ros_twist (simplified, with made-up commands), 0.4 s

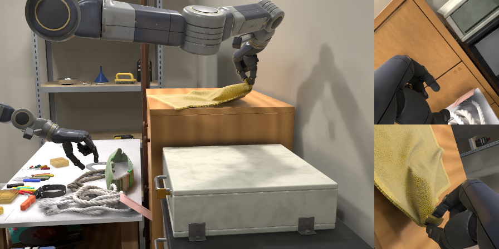R 697 -313 1127, 40 -4 -92, 27 96 7, 0, tips 16 39 123, 18 55 124, 7 45 63, -11 43 56, -22 42 51. L 360 66 872, 30 -32 -90, -60 67 -44, 18, tips 15 -24 124, 15 -70 125, 6 -43 74, -9 -40 66, -22 -39 60. Camera -420 -944 1236, 77 61 -19, 62 -79 0

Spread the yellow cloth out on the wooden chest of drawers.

right_twist: {linear: {x: 0.073, y: -0.068, z: -0.064}, angular: {x: -0.04, y: -0.22, z: -0.08}}
right_gripper: {position: 0.000}
right_thumb: {thumb_x: 0.000, thumb_y: 0.000, thumb_z: 0.000}
right_index: {index_x: 0.000, index_y: 0.000, index_z: 0.000}
right_middle: {middle_x: 0.000, middle_y: 0.000, middle_z: 0.000}
right_ring: {ring_x: 0.000, ring_y: 0.000, ring_z: 0.000}
right_little: {little_x: 0.000, little_y: 0.000, little_z: 0.000}
left_twist: {linear: {x: 0.000, y: 0.000, z: 0.000}, angular: {x: 0.00, y: 0.00, z: 0.00}}
left_gripper: {position: 0.018}
left_thumb: {thumb_x: 0.000, thumb_y: 0.000, thumb_z: 0.000}
left_index: {index_x: 0.000, index_y: 0.000, index_z: 0.000}
left_middle: {middle_x: 0.000, middle_y: 0.000, middle_z: 0.000}
left_ring: {ring_x: 0.000, ring_y: 0.000, ring_z: 0.000}
left_little: {little_x: 0.000, little_y: 0.000, little_z: 0.000}
